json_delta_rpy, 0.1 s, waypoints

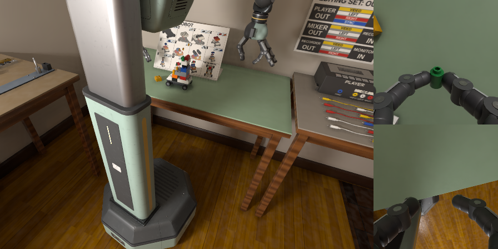R 381 -281 981, 0 0 -100, -1 -100 0, 36, tips 0 -28 145, 23 102 129, 0 26 147, -23 103 129. L 332 342 821, -15 -30 -94, -47 86 -20, 10, tips 0 15 145, 23 -78 145, 0 -12 147, -23 -77 145. Base. Camera -509 -495 1299, 68 38 -63, 53 -85 7

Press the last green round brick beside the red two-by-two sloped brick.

{"right": {"position": {"x": 0.2, "y": -0.1, "z": -0.1}, "grip": 0.29, "thumb": {"thumb_x": 0.0, "thumb_y": -0.6, "thumb_z": -0.2}, "index": {"index_x": 0.0, "index_y": 0.6, "index_z": -0.4}, "middle": {"middle_x": 0.0, "middle_y": 0.5, "middle_z": -0.7}, "ring": {"ring_x": 0.0, "ring_y": 0.1, "ring_z": 0.0}}, "left": {"position": {"x": -6.3, "y": -9.3, "z": -8.9}, "rotation": {"roll": -8.5, "pitch": 6.9, "yaw": 8.9}, "grip": 0.00, "thumb": {"thumb_x": 0.0, "thumb_y": -7.3, "thumb_z": -3.0}, "index": {"index_x": 0.0, "index_y": 0.9, "index_z": -0.2}, "middle": {"middle_x": 0.0, "middle_y": 10.6, "middle_z": -4.2}, "ring": {"ring_x": 0.0, "ring_y": -0.6, "ring_z": -0.3}}, "base": {"forward": 0.7, "left": 0.5, "turn_left": 0.0}}
